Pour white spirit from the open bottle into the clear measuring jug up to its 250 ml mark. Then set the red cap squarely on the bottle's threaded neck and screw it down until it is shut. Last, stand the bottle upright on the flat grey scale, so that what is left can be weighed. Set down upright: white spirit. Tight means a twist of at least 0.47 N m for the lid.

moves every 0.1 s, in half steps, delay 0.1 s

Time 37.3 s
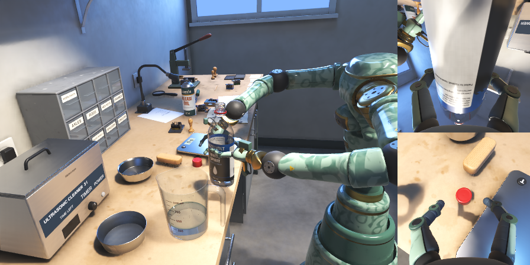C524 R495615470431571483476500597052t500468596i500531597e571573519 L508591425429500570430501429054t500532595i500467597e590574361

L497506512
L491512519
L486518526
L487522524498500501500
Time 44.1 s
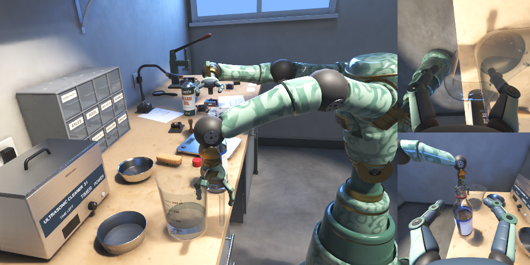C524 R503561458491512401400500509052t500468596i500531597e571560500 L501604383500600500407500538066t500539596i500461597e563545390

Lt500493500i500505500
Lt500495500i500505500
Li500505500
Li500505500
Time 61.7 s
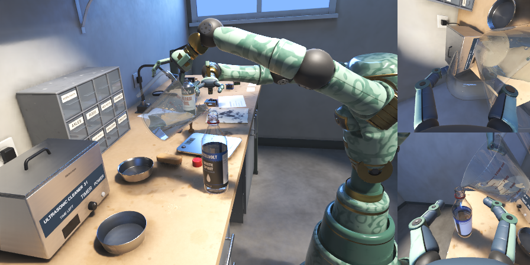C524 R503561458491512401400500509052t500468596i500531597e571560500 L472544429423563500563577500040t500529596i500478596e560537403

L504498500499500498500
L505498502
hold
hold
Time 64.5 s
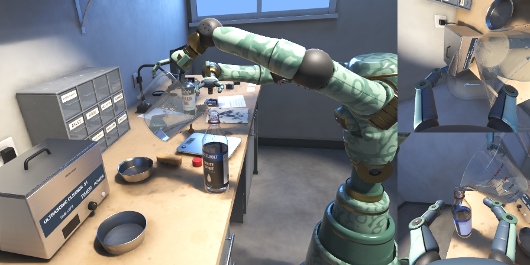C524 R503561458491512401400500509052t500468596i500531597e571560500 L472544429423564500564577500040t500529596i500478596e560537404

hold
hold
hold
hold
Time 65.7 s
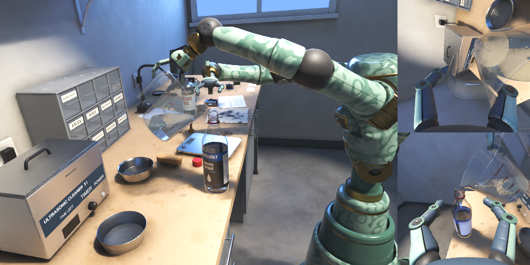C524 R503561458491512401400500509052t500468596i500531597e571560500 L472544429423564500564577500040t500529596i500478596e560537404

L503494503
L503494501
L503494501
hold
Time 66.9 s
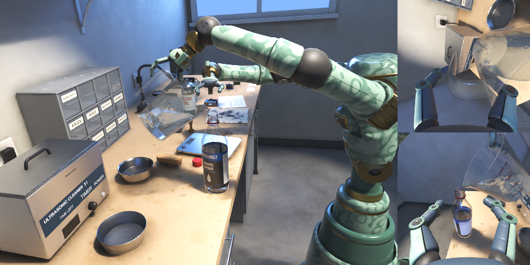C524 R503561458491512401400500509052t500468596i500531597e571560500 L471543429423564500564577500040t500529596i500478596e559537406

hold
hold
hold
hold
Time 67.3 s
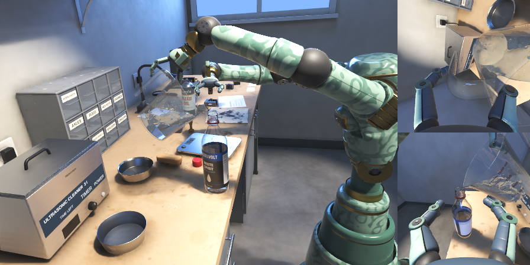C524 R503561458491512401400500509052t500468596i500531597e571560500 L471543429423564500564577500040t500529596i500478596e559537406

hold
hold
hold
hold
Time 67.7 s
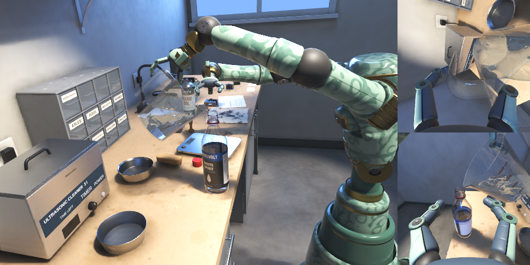C524 R503561458491512401400500509052t500468596i500531597e571560500 L471543429423564500564577500040t500529596i500478596e559537406

L505496502
hold
hold
hold
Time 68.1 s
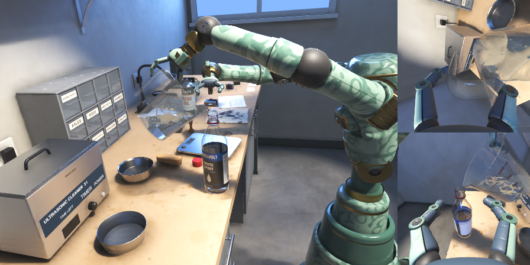C524 R503561458491512401400500509052t500468596i500531597e571560500 L471543429423564500564577500040t500529596i500478596e559537406

hold
hold
hold
hold
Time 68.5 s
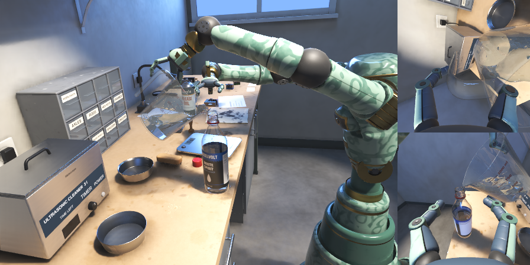C524 R503561458491512401400500509052t500468596i500531597e571560500 L471543429423564500564577500040t500529596i500478596e559537406

hold
hold
hold
hold
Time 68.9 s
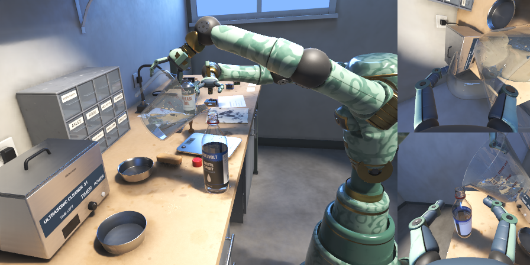C524 R503561458491512401400500509052t500468596i500531597e571560500 L471543429423564500564577500040t500529596i500478596e559537406

hold
hold
hold
hold
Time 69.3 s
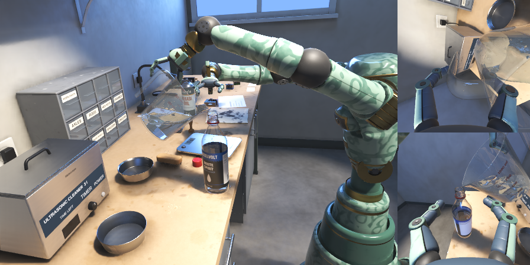C524 R503561458491512401400500509052t500468596i500531597e571560500 L471543429423564500564577500040t500529596i500478596e559537406

hold
hold
hold
hold
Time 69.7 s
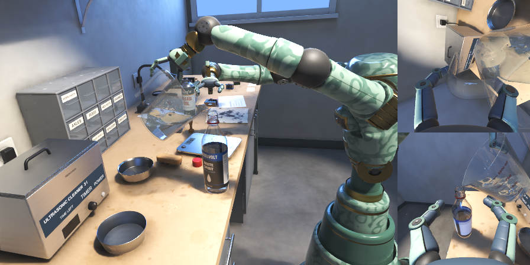C524 R503561458491512401400500509052t500468596i500531597e571560500 L471543429423564500564577500040t500529596i500478596e559537406

hold
hold
hold
hold
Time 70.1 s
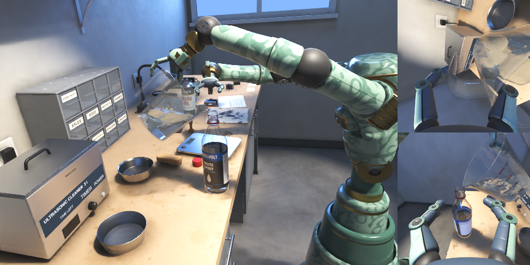C524 R503561458491512401400500509052t500468596i500531597e571560500 L471543429423564500564577500040t500529596i500478596e559537406

hold
hold
hold
hold
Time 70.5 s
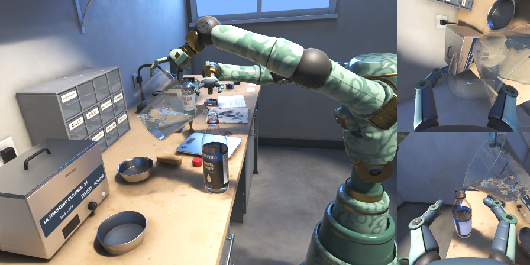C524 R503561458491512401400500509052t500468596i500531597e571560500 L471543429423564500564577500040t500529596i500478596e559537406

hold
hold
hold
hold
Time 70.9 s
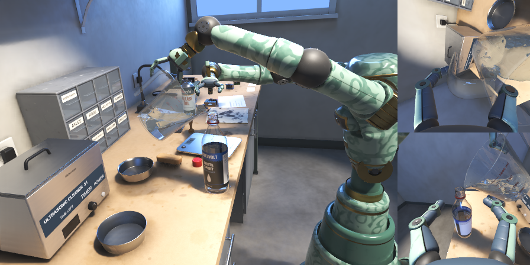C524 R503561458491512401400500509052t500468596i500531597e571560500 L471543429423564500564577500040t500529596i500478596e559537406

hold
hold
hold
hold
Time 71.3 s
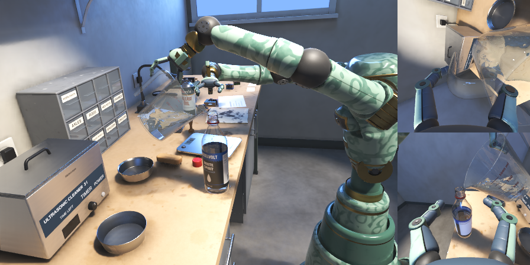C524 R503561458491512401400500509052t500468596i500531597e571560500 L471543429423564500564577500040t500529596i500478596e559537406

hold
hold
hold
hold
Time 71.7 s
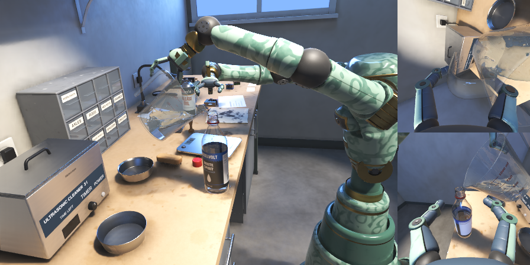C524 R503561458491512401400500509052t500468596i500531597e571560500 L471543429423564500564577500040t500529596i500478596e559537406

hold
hold
hold
hold
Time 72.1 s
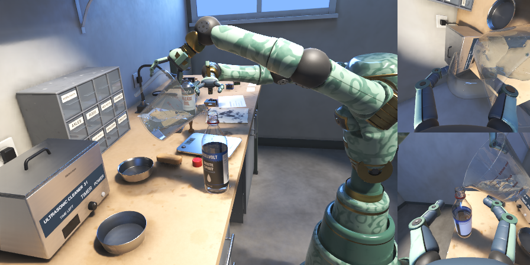C524 R503561458491512401400500509052t500468596i500531597e571560500 L471543429423564500564577500040t500529596i500478596e559537406

hold
hold
hold
hold
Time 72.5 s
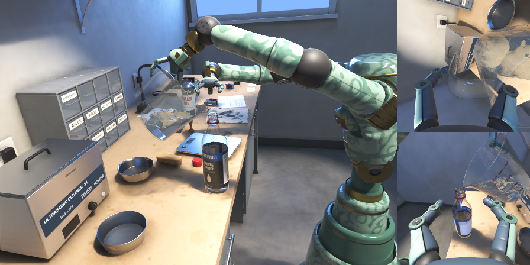C524 R503561458491512401400500509052t500468596i500531597e571560500 L471543429423564500564577500040t500529595i500478596e559537406

hold
hold
hold
hold
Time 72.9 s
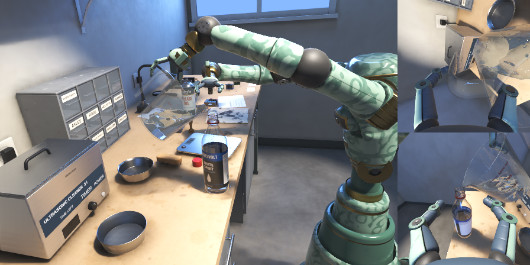C524 R503561458491512401400500509052t500468596i500531597e571560500 L471543429423564500564577500040t500529595i500478596e559537406

hold
hold
hold
hold
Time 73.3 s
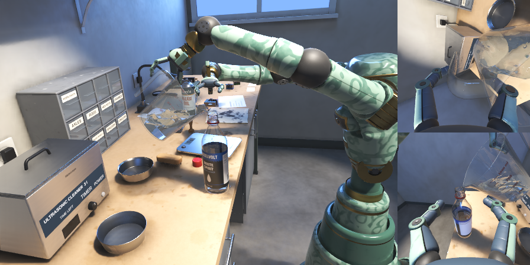C524 R503561458491512401400500509052t500468596i500531597e571560500 L471543429423564500564577500040t500529596i500478596e559537406

L507496501
L507494501e492510506
L510492502
L512492501501500502500
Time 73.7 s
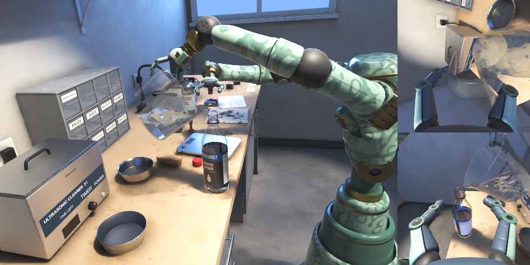C524 R503561458491512401400500509052t500468596i500531597e571560500 L471543429423564500564577500040t500529596i500478596e559538405

L514490502500500504500
L516492501500500504500
L516492501500500504500
L514494502
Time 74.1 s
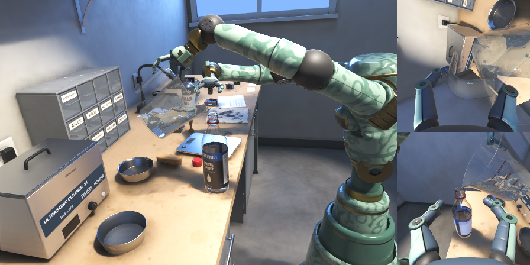C524 R503561458491512401400500509052t500468596i500531597e571560500 L473542429422562500562578500040t500529596i500478596e561537402

L512494503499500503500
hold
hold
hold
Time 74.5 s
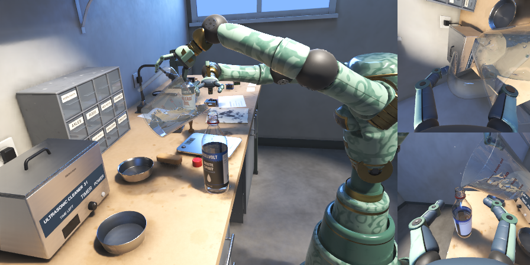C524 R503561458491512401400500509052t500468596i500531597e571560500 L474541429421561500561579500040t500529596i500478596e561537401

hold
hold
L507496501501500502500
L507496501500500504500
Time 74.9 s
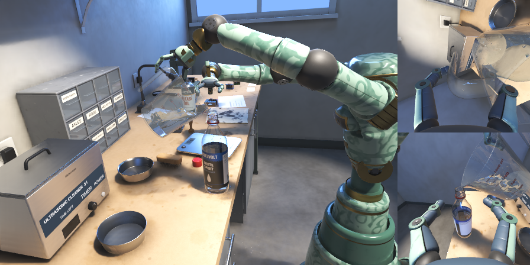C524 R503561458491512401400500509052t500468596i500531597e571560500 L474541429421561500561579500040t500529596i500478596e561537401

L509494500500500504500
L510494502500500504500
L508494503
L507494501501500502500
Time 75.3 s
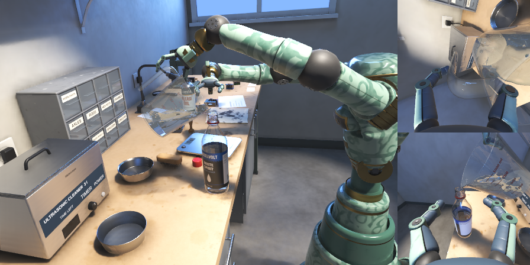C524 R503561458491512401400500509052t500468596i500531597e571560500 L475541429419559500559581500040t500529595i500478596e562537399

L505496502501500502500
L505496502
hold
hold
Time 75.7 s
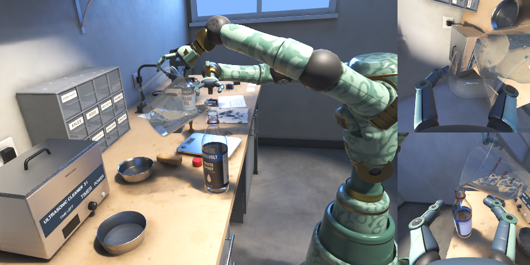C524 R503561458491512401400500509052t500468596i500531597e571560500 L475541429419558500558581500040t500529595i500479596e562537399

hold
hold
L505496502499500503500
hold
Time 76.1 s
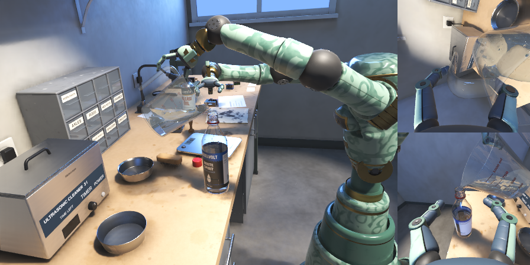C524 R503561458491512401400500509052t500468596i500531597e571560500 L475541429418558500558582500040t500529596i500479596e562537399

L507494501499500503500
hold
L507494501500500504500
L508494503
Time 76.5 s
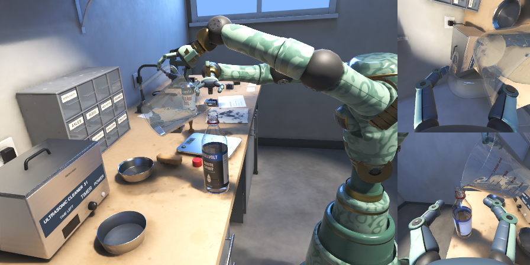C524 R503561458491512401400500509052t500468596i500531597e571560500 L475540429417556500556583500040t500529595i500479596e563537398

hold
L505496502501500502500
hold
hold
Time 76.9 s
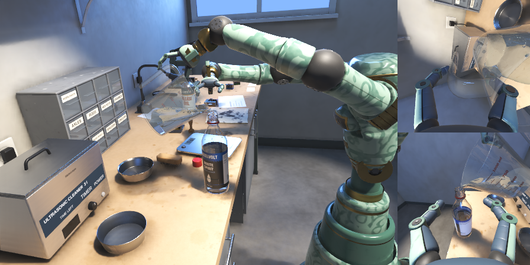C524 R503561458491512401400500509052t500468596i500531597e571560500 L476540429416555500555584500040t500529595i500479596e563537397

hold
hold
hold
hold
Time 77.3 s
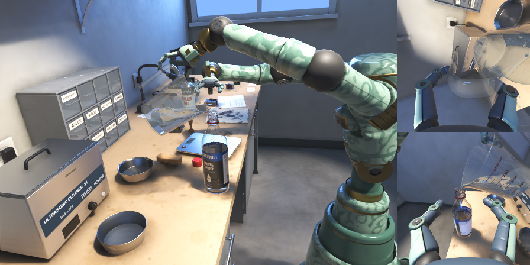C524 R503561458491512401400500509052t500468596i500531597e571560500 L476540429416555500555584500040t500529595i500479596e563537397

hold
hold
hold
hold
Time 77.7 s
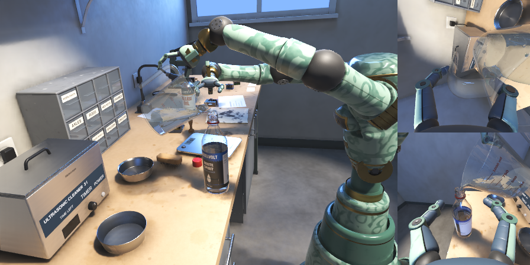C524 R503561458491512401400500509052t500468596i500531597e571560500 L476540429416555500555584500040t500529595i500479596e563537397

hold
hold
hold
hold
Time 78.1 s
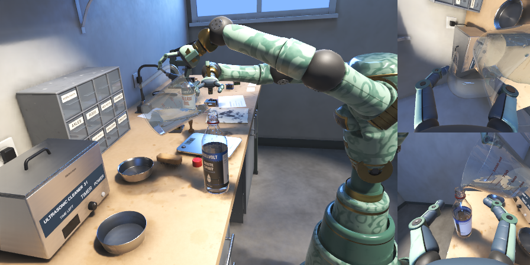C524 R503561458491512401400500509052t500468596i500531597e571560500 L476540429416555500555584500040t500529595i500479596e563537397

hold
hold
hold
hold
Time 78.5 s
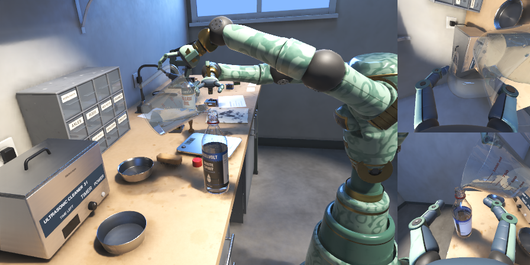C524 R503561458491512401400500509052t500468596i500531597e571560500 L476540429416555500555584500040t500529595i500479596e563537397

hold
hold
hold
hold
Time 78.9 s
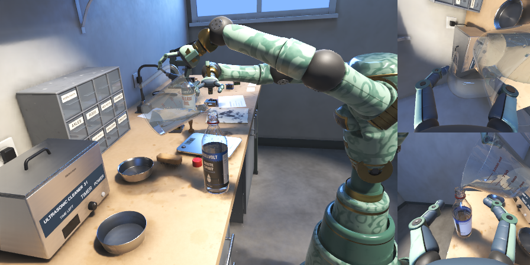C524 R503561458491512401400500509052t500468596i500531597e571560500 L476540429416555500555584500040t500529595i500479596e563537397

hold
hold
hold
hold
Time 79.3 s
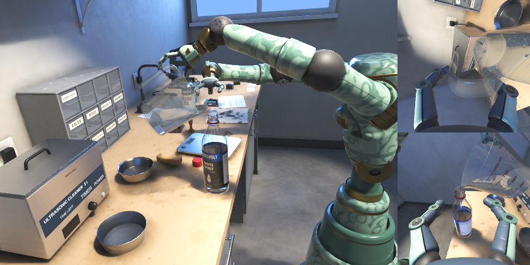C524 R503561458491512401400500509052t500468596i500531597e571560500 L476540429416555500555584500040t500529595i500479596e563537397

hold
hold
hold
hold
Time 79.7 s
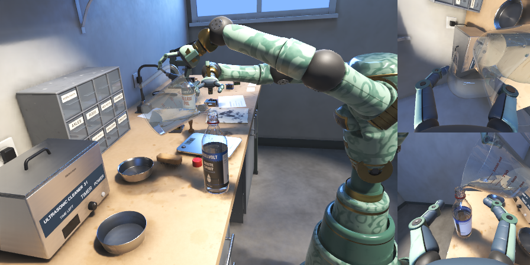C524 R503561458491512401400500509052t500468596i500531597e571560500 L476540429416555500555584500040t500529595i500479596e563537397

hold
hold
hold
hold
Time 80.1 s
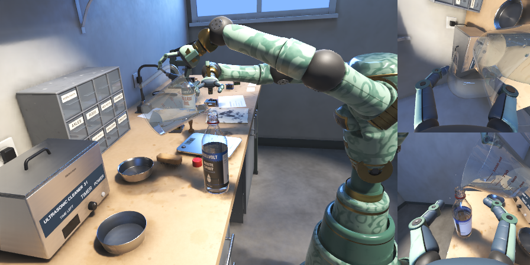C524 R503561458491512401400500509052t500468596i500531597e571560500 L476540429416555500555584500040t500529595i500479596e563537397

L507496501
L507496501499500503500
L507496501
hold
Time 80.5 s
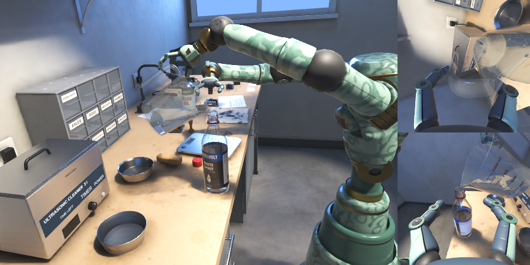C524 R503561458491512401400500509052t500468596i500531597e571560500 L476540429416554500554584500040t500529595i500479596e563537397

L505494502501500502500
hold
L505496502
hold
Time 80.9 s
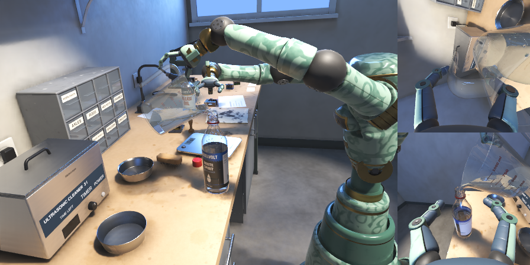C524 R503561458491512401400500509052t500468596i500531597e571560500 L476539429415553501553585500040t500529595i500479596e563537396

hold
hold
hold
hold
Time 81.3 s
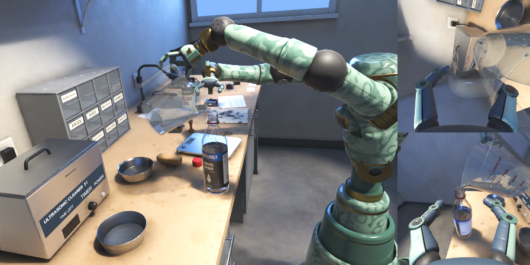C524 R503561458491512401400500509052t500468596i500531597e571560500 L476539429415553501553585500040t500529595i500479596e563537396

hold
hold
hold
hold
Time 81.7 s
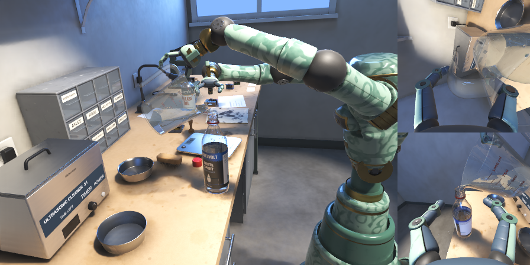C524 R503561458491512401400500509052t500468596i500531597e571560500 L476539429415553501553585500040t500529595i500479596e563537396

hold
hold
hold
hold
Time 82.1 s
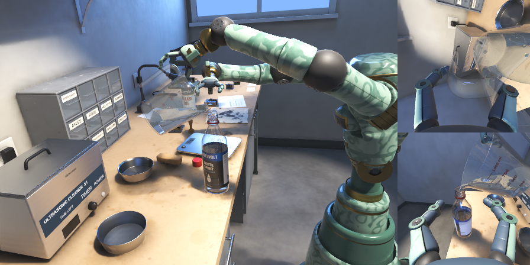C524 R503561458491512401400500509052t500468596i500531597e571560500 L476539429415553501553585500040t500529595i500479596e563537396

hold
hold
hold
hold
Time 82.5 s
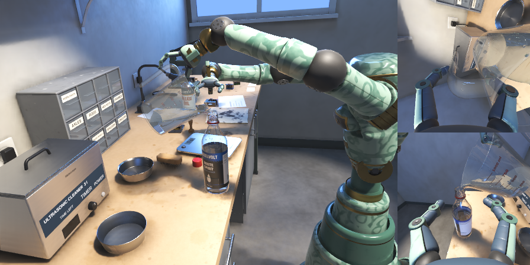C524 R503561458491512401400500509052t500468596i500531597e571560500 L476539429415553501553585500040t500529595i500479596e563537396

hold
hold
hold
hold
